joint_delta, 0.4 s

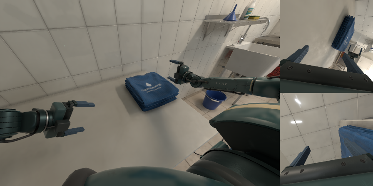R joints 76 88 -100 95 -71 -19 71, 559 -520 980, 99 1 -10, -10 0 -99, 110. L joints 127 32 -147 120 -127 -5 -41, 437 40 949, 26 -72 -64, 21 -61 77, 110. Torso joints 360. Base. Head -28 40. Camera 104 -40 1298, 68 -36 -64, -47 -88 0

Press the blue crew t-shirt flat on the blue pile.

R467472485468458453545500 B500500500
